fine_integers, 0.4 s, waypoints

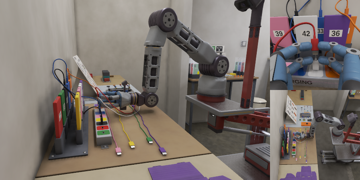R 975 114 83, 100 8 6, 8 -100 0, 11, tips 18 -13 131, 18 14 131, -18 15 131, -18 -12 130. Base. Camera 1008 977 310, -23 -95 -21, -97 23 0
97533,11443,8283,-21178,-859,-22478,1050,1847,-1292,13064,1842,1358,13067,-1842,1458,13146,-1842,-1244,13048,0,0,0

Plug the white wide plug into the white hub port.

93359,11512,8910,-21135,-864,-22486,1004,1848,-1194,13074,1842,1370,12993,-1842,506,13023,-1842,-423,13056,-19,1,1
